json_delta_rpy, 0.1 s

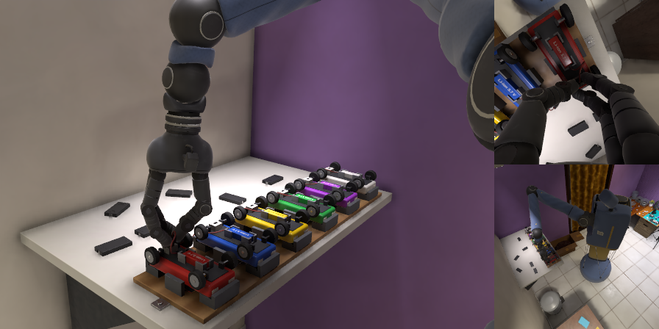R 456 -567 887, 8 12 -99, 96 27 11, 0, tips 0 -7 175, 15 16 180, -15 2 174. Base. Camera 356 109 1231, -4 -95 -31, -100 3 3

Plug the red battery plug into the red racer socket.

{"arm": {"thumb": {"thumb_x": 0.0, "thumb_y": 2.7, "thumb_z": -2.1}, "index": {"index_x": 0.0, "index_y": -2.5, "index_z": -1.5}, "middle": {"middle_x": 0.0, "middle_y": -2.7, "middle_z": -1.2}}}
